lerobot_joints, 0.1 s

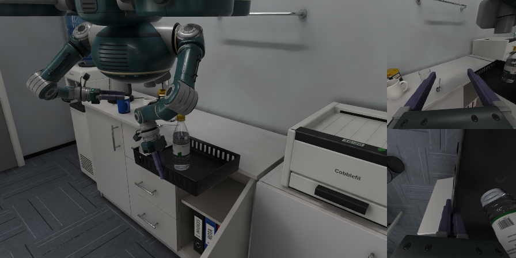R joints -58 13 -49 114 -43 -88 172, -99 -133 822, -11 -32 -94, 90 -43 4, 3. L joints -46 29 26 107 130 -72 74, 198 196 1010, 50 -86 -11, -86 -51 2, 80. Torso joints 658. Camera -889 -497 1357, 88 28 -38, 30 -95 0
{"right_j1.pos": -58.0, "right_j2.pos": 12.5, "right_j3.pos": -49.4, "right_j4.pos": 114.4, "right_j5.pos": -43.0, "right_j6.pos": -87.9, "right_j7.pos": 172.3, "right_grip.pos": 3, "left_j1.pos": -46.2, "left_j2.pos": 29.2, "left_j3.pos": 26.3, "left_j4.pos": 106.9, "left_j5.pos": 129.8, "left_j6.pos": -72.5, "left_j7.pos": 74.5, "left_grip.pos": 100, "t1.pos": 657.5}

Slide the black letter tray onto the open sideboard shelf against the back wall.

{"right_j1.pos": -59.0, "right_j2.pos": 9.3, "right_j3.pos": -46.4, "right_j4.pos": 108.1, "right_j5.pos": -46.1, "right_j6.pos": -81.7, "right_j7.pos": 173.7, "right_grip.pos": 0, "left_j1.pos": -46.1, "left_j2.pos": 29.2, "left_j3.pos": 26.2, "left_j4.pos": 106.8, "left_j5.pos": 129.8, "left_j6.pos": -72.5, "left_j7.pos": 74.4, "left_grip.pos": 100, "t1.pos": 657.8}
